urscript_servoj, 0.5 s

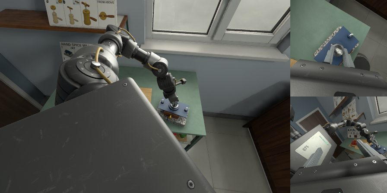R joints 49 37 -16 126 -63 42 -78, 362 -102 602, -37 93 -7, 88 32 -36, 110. L joints 58 63 -92 109 -37 -29 -84, 480 356 158, 39 -17 -91, -39 -92 0, 27. Torso joints 937. Head 60 54. Camera 87 63 823, 30 51 -81, 86 -51 0
servoj([0.8599, 0.6394, -0.2840, 2.1913, -1.0978, 0.7335, -1.3562]) # right
rq_move(0) # right
servoj([1.0143, 1.0918, -1.6123, 1.9034, -0.6478, -0.5012, -1.4605]) # left
rq_move(192) # left
set_torso([0.937])
set_head([1.0391, 0.9416])

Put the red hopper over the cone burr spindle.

servoj([1.1080, 1.1572, -1.5738, 2.0348, -0.8137, -0.4929, -1.3354]) # left
